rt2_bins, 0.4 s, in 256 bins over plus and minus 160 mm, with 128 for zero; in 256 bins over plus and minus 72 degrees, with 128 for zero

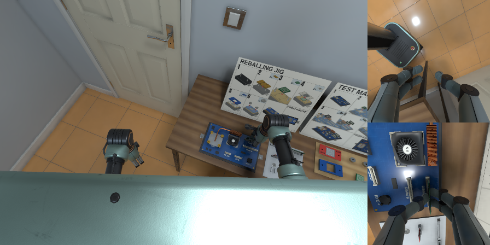R 422 -346 52, 8 -3 -100, 94 -34 8, 0, tips 0 -6 145, 12 9 146, -12 9 146. L 306 231 82, -3 3 -100, 77 64 -1, 24, tips 0 21 145, 12 -20 147, -12 -20 146. Base. Camera 113 1 872, 44 1 -90, 3 -100 0

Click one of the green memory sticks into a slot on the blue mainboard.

0 127 128 125 128 128 128 255 128 128 128 128 128 128 128 128 128 128 128 128 128 128 128 207 128 128 128 128 128 128 128 128 128 128 128 128
